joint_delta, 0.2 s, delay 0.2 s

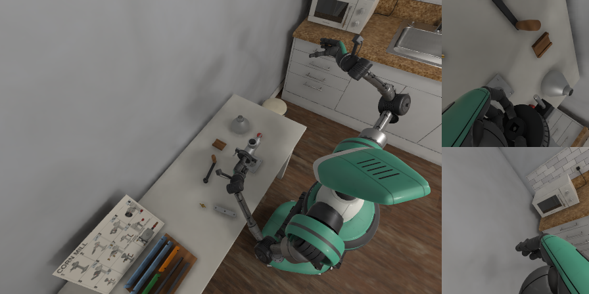R joints 39 99 20 121 60 -90 131, 405 -443 625, 96 6 -27, 6 -100 -2, 96, tips 15 -12 123, 21 106 124, 4 106 125, -13 107 122, -28 104 102. L joints 20 16 -15 116 58 -79 122, 478 -1 198, 15 -99 2, -36 -3 93, 15, tips 20 -25 107, 20 -67 108, 6 -45 63, -10 -43 56, -22 -42 51. Torso joints 300. Base. Camera 157 447 1257, 38 -35 -86, -78 -62 -9

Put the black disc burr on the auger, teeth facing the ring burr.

L507490485495485504508485t500481492i501519490m500500500r500500500l500500500 B500500500
